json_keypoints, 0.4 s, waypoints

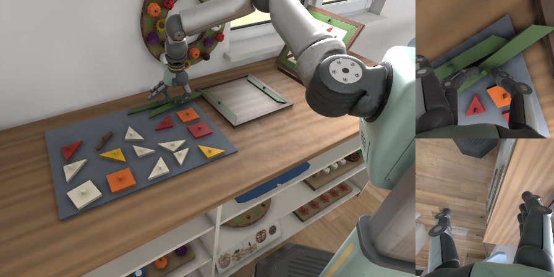R 424 -139 247, -1 -1 -100, 47 88 -1, 126, tips 0 -75 145, 23 74 147, 0 74 147, -23 74 147. L 351 718 41, 13 10 -99, 17 -98 -7, 22, tips 0 21 145, 23 -100 132, 0 -19 146, -23 -101 130. Base. Camera -505 401 646, 73 15 -67, 23 -97 3
{"right": {"points": [425.0, -137.7, 366.8, 389.3, -203.0, 247.7, 458.4, -74.3, 245.9], "thumb": [0.0, -75.3, 145.1], "index": [23.0, 73.7, 146.7], "middle": [0.0, 73.7, 146.7], "ring": [-23.0, 73.7, 146.7]}, "left": {"points": [335.9, 706.2, 159.1, 354.8, 696.9, 39.1, 347.6, 738.4, 42.2], "thumb": [0.0, 20.6, 144.7], "index": [23.0, -99.9, 131.6], "middle": [0.0, -19.4, 146.3], "ring": [-23.0, -101.4, 130.3]}, "base": [0.0, 0.0, 0.000]}

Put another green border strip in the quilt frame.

{"right": {"points": [425.3, -137.2, 367.2, 390.7, -203.2, 248.1, 458.2, -73.6, 246.3], "ring": [-23.0, 73.6, 146.8]}, "left": {"points": [335.5, 708.2, 159.1, 353.5, 703.3, 39.4, 347.9, 735.9, 41.8], "thumb": [0.0, 15.8, 144.7], "index": [23.0, -103.9, 127.6], "middle": [0.0, -15.4, 146.3], "ring": [-23.0, -102.1, 128.6]}, "base": [0.2, -0.1, -0.001]}
